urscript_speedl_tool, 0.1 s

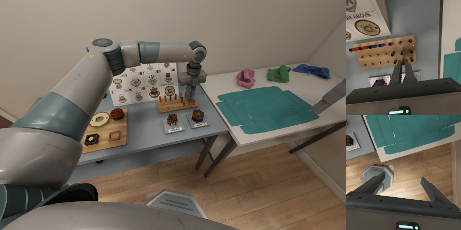R 498 248 226, 0 100 0, 98 0 -19, 128. L 97 451 515, 0 100 0, 97 0 23, 11. Base. Head 11 49. Camera 512, 0 75 66, 100 0 0

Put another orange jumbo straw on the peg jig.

speedl(in_tool([0.000, 0.000, 0.000, 0.00, 0.00, 0.00]), a=5) # right
rq_move(0) # right
speedl(in_tool([-0.017, -0.024, -0.132, 0.00, 0.00, 0.00]), a=5) # left
rq_move(240) # left
set_base([0.000, 0.000, 0.00])
set_head([0.00, 0.00])
